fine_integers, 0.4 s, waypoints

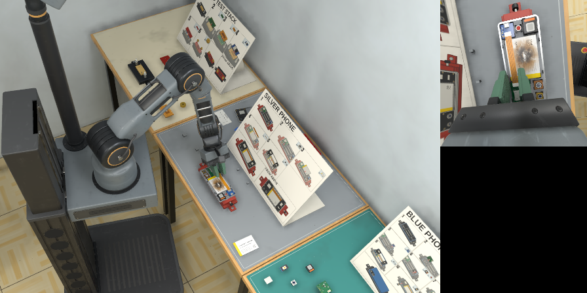R 433 44 50, 14 -51 -85, -96 -28 1, 19. Base. Camera 105 -932 1560, 19 58 -80, 97 -24 6
43285,4405,5013,21926,-16349,6189,1856,0,0,0

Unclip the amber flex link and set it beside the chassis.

43267,4419,5006,21936,-16323,6154,41,-1,0,0
